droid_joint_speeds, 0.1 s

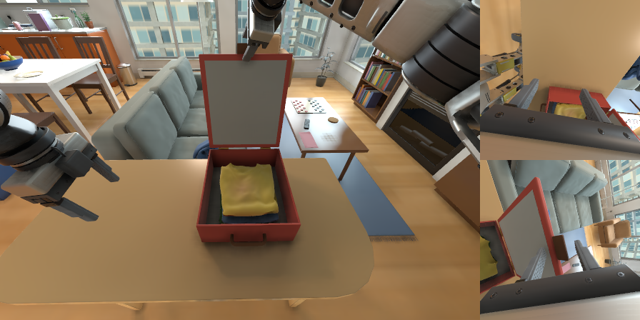R joints 105 8 -80 50 -104 65 -52, 689 -19 434, 68 26 -69, 71 0 70, 56. L joints 77 83 -70 129 97 -86 -43, 335 287 232, 9 -17 -98, 100 1 9, 80. Torso joints 431. Base. Head 0 43. Camera 123 0 529, 73 0 -68, 0 -100 0

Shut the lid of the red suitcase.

[-0.08, -0.18, -0.01, -0.36, 0.01, -0.13, -0.19, 0.49, 0.00, 0.01, 0.00, 0.00, 0.00, 0.00, -0.01, 0.27, 0.000, 0.000, 0.000, 0.00, 0.00, 0.00]
